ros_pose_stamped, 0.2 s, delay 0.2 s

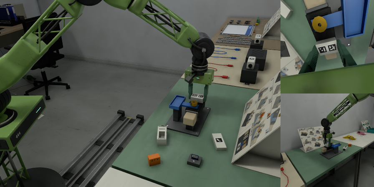R 985 56 94, 0 1 -100, -92 38 0, 53. Base. Camera 843 -870 648, -10 87 -49, 99 8 -6
pose: {position: {x: 0.9854, y: 0.0560, z: 0.0937}, orientation: {x: -0.556, y: 0.831, z: 0.003, w: 0.001}}
gripper: {position: 0.0531}
base: {forward: 0.0000, left: 0.0000, turn_left: 0.000}

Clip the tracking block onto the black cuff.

pose: {position: {x: 0.9854, y: 0.0559, z: 0.0937}, orientation: {x: -0.556, y: 0.831, z: 0.003, w: 0.001}}
gripper: {position: 0.0664}
base: {forward: 0.0000, left: -0.0001, turn_left: 0.000}
